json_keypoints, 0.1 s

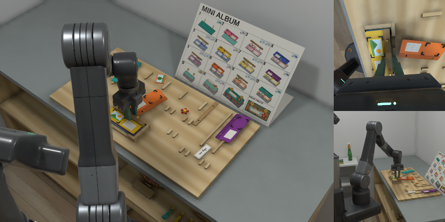R 498 119 61, 0 0 -100, 95 -32 0, 22. Camera -380 -340 1145, 63 24 -74, 35 -94 0
{"arm": {"points": [498.8, 119.5, 180.6, 478.5, 126.0, 60.6, 518.3, 112.4, 60.5]}}

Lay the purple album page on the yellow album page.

{"arm": {"points": [499.5, 115.8, 203.8, 478.9, 121.8, 83.8, 519.0, 108.9, 83.7]}}
